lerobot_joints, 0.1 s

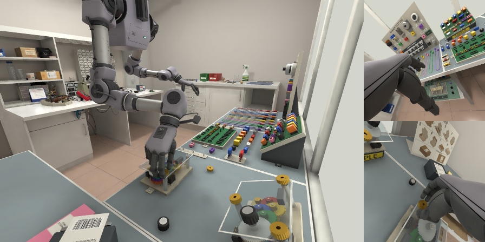R joints -3 12 88 -24 -94 102, 353 -455 86, -1 1 -100, -22 -98 -1, 29, tips 15 25 124, 22 69 125, 5 69 125, -11 40 66, -27 38 60. L joints -46 20 133 -4 -36 23, 290 320 189, 24 0 -97, -97 0 -24, 96, tips 15 12 123, 26 -105 124, 5 -106 125, -16 -106 122, -40 -102 103. Torso joints 575. Base. Camera 504 -867 391, -22 92 -31, 97 22 -1
{"right_j1.pos": -2.7, "right_j2.pos": 11.7, "right_j3.pos": 88.2, "right_j4.pos": -24.1, "right_j5.pos": -93.9, "right_j6.pos": 102.2, "right_grip.pos": 30, "right_thumb_x.pos": 14.9, "right_thumb_y.pos": 24.6, "right_thumb_z.pos": 124.1, "right_index_x.pos": 22.4, "right_index_y.pos": 68.7, "right_index_z.pos": 125.0, "right_middle_x.pos": 5.0, "right_middle_y.pos": 68.8, "right_middle_z.pos": 125.0, "right_ring_x.pos": -11.3, "right_ring_y.pos": 40.2, "right_ring_z.pos": 65.9, "right_little_x.pos": -27.1, "right_little_y.pos": 38.0, "right_little_z.pos": 59.6, "left_j1.pos": -46.3, "left_j2.pos": 20.4, "left_j3.pos": 132.6, "left_j4.pos": -4.1, "left_j5.pos": -35.9, "left_j6.pos": 23.3, "left_grip.pos": 100, "left_thumb_x.pos": 15.0, "left_thumb_y.pos": 12.0, "left_thumb_z.pos": 123.1, "left_index_x.pos": 25.9, "left_index_y.pos": -105.4, "left_index_z.pos": 124.4, "left_middle_x.pos": 5.0, "left_middle_y.pos": -106.2, "left_middle_z.pos": 125.3, "left_ring_x.pos": -16.1, "left_ring_y.pos": -106.3, "left_ring_z.pos": 121.7, "left_little_x.pos": -39.7, "left_little_y.pos": -102.0, "left_little_z.pos": 103.2, "t1.pos": 575.0, "forward.pos": 0.0, "left.pos": 0.0, "turn_left.pos": 0.0}

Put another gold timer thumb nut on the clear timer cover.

{"right_j1.pos": -10.7, "right_j2.pos": 13.7, "right_j3.pos": 95.3, "right_j4.pos": -23.7, "right_j5.pos": -79.3, "right_j6.pos": 84.8, "right_grip.pos": 30, "right_thumb_x.pos": 14.5, "right_thumb_y.pos": 24.7, "right_thumb_z.pos": 124.1, "right_index_x.pos": 22.5, "right_index_y.pos": 69.3, "right_index_z.pos": 125.1, "right_middle_x.pos": 5.0, "right_middle_y.pos": 69.0, "right_middle_z.pos": 124.9, "right_ring_x.pos": -11.5, "right_ring_y.pos": 40.1, "right_ring_z.pos": 65.3, "right_little_x.pos": -27.4, "right_little_y.pos": 37.9, "right_little_z.pos": 59.7, "left_j1.pos": -46.3, "left_j2.pos": 20.3, "left_j3.pos": 132.6, "left_j4.pos": -4.1, "left_j5.pos": -35.9, "left_j6.pos": 23.2, "left_grip.pos": 100, "left_thumb_x.pos": 15.0, "left_thumb_y.pos": 11.9, "left_thumb_z.pos": 123.1, "left_index_x.pos": 25.9, "left_index_y.pos": -105.4, "left_index_z.pos": 124.4, "left_middle_x.pos": 5.0, "left_middle_y.pos": -106.2, "left_middle_z.pos": 125.3, "left_ring_x.pos": -16.1, "left_ring_y.pos": -106.3, "left_ring_z.pos": 121.7, "left_little_x.pos": -39.7, "left_little_y.pos": -102.0, "left_little_z.pos": 103.2, "t1.pos": 575.0, "forward.pos": 0.1, "left.pos": 0.0, "turn_left.pos": 0.0}
